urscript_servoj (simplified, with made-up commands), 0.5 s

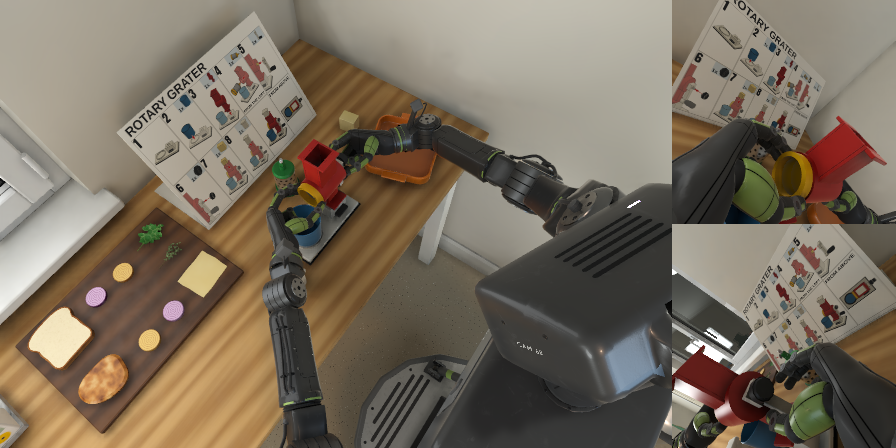R joints 23 36 -13 51 136 -67 -16, 532 -283 112, 1 100 1, 100 -1 -3, 33, tips 15 23 124, 24 71 125, 6 71 125, -10 40 66, -21 39 59. L joints 29 5 -46 77 58 -17 48, 529 -159 141, 0 -98 -19, -100 0 0, 51, tips 15 -11 124, 24 -77 125, 6 -77 125, -10 -43 56, -22 -42 51. Torso joints 430. Base. Camera 132 189 1003, 32 -34 -88, -80 -59 -6
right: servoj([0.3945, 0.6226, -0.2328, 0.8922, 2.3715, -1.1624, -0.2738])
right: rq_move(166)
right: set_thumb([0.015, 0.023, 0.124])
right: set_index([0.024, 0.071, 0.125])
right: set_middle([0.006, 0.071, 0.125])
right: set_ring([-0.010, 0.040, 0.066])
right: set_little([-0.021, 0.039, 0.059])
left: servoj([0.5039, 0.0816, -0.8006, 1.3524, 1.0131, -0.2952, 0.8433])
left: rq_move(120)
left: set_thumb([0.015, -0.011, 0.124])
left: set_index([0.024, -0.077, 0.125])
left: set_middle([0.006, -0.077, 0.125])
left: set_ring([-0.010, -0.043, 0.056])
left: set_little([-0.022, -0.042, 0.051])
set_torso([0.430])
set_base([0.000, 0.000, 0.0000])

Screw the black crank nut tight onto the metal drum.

right: servoj([0.3498, 0.6196, -0.1173, 1.0316, 2.3441, -1.1612, -0.2921])
right: rq_move(167)
right: set_thumb([0.016, 0.023, 0.124])
right: set_index([0.023, 0.071, 0.125])
right: set_middle([0.006, 0.072, 0.125])
right: set_ring([-0.010, 0.041, 0.066])
left: servoj([0.5106, 0.0792, -0.8152, 1.3343, 1.0309, -0.2836, 0.8303])
left: rq_move(160)
left: set_thumb([0.016, -0.056, 0.110])
left: set_index([0.022, -0.055, 0.120])
left: set_middle([0.006, -0.057, 0.119])
left: set_little([-0.021, -0.041, 0.052])
set_torso([0.431])
set_base([0.000, 0.000, -0.0002])
